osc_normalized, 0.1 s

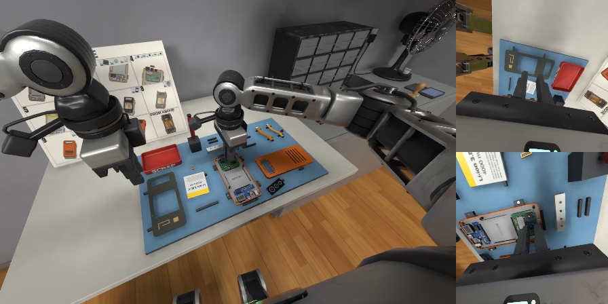R 437 -109 35, 0 0 -100, 99 16 0, 11. L 348 107 139, 0 0 -100, 99 15 0, 19. Base. Head -15 47. Camera 117 -20 410, 65 -17 -74, -26 -97 0

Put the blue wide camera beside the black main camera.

[0.000, 0.000, -0.008, 0.000, 0.000, 0.000, 0.84, 0.000, 0.000, 0.000, 0.000, 0.000, 0.000, 0.66, 0.000, 0.000, 0.000, 0.000, 0.000]
